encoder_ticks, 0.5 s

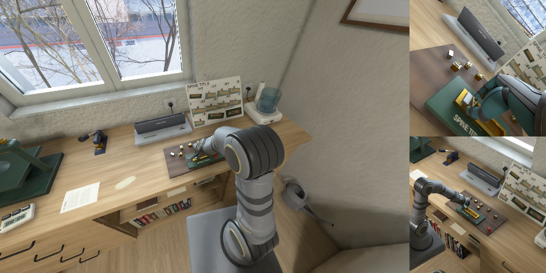R joints -14 15 -3 129 43 -1 -40, 467 92 59, 0 0 -100, 99 16 0, 12, tips 12 22 104, 13 55 105, 6 38 53. Torso joints 571. Camera 18 143 684, 68 -14 -72, -20 -98 0
1887,2215,2016,3514,2533,2040,1587,12,12,22,104,13,55,105,6,38,53,571

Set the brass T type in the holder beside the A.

1907,2209,1998,3435,2706,2233,1210,20,13,17,104,13,61,105,6,38,58,570
